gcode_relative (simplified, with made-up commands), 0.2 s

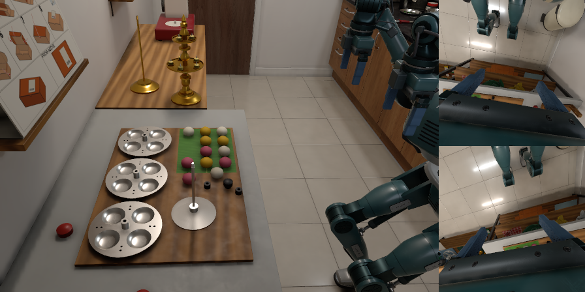R 330 -117 322, 0 0 -100, 0 100 0, 110. L 307 170 333, 0 0 -100, 0 100 0, 110. Base. Camera 739 866 729, -1 -81 -58, -100 -1 3

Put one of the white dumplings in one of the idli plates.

M100 (base) 27.2 6.5 2.4
